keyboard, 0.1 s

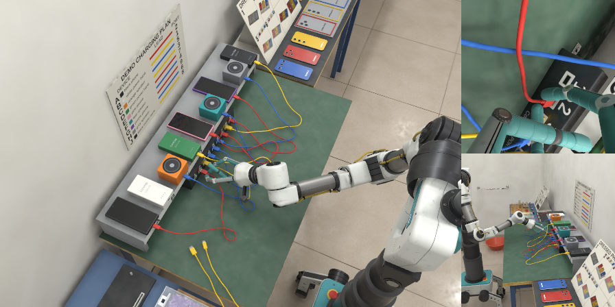R -91 1355 807, -75 57 34, -52 -82 24, 38, tips 0 53 154, 11 5 199, -10 5 199. Base. Camera 1385, -1 83 55, 100 1 0

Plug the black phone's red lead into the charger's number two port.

> x15
